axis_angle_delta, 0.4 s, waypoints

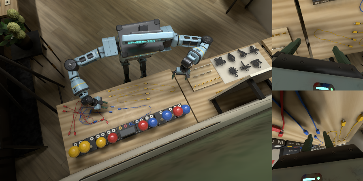R 440 -392 853, 14 62 -77, -98 21 -1, 36. L 385 300 1004, 19 -6 -98, -29 -96 0, 110. Base. Camera 835 -269 2208, -33 13 -94, 24 97 5

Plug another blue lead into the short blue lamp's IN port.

right position: 0.7 2.4 -0.7; rotation: 0.00 -0.28 0.96 1.8; gripper: 2.8
left position: 0.0 0.0 0.0
base: 0.0 0.0 0.0
